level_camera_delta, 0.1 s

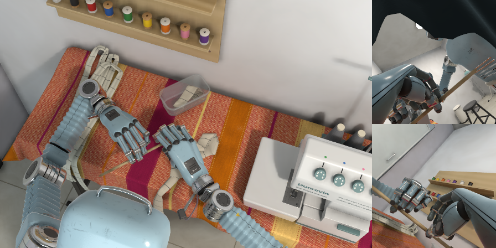R -51 1209 612, -42 71 57, -38 -70 60, 20, tips 16 71 126, 25 107 128, 6 107 127, -11 108 122, -27 110 106. L -136 1215 575, 41 72 -55, -43 69 58, 4, tips 16 -75 126, 25 -95 127, 7 -96 127, -11 -95 123, -27 -93 106. Camera 1330, 1 87 49, 100 -1 0

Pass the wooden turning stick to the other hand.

R494512508500501501501t500500501i500500500m500500500r500500500l500500500 L500500500500500500496t500496499i500503499m500502499l500500500
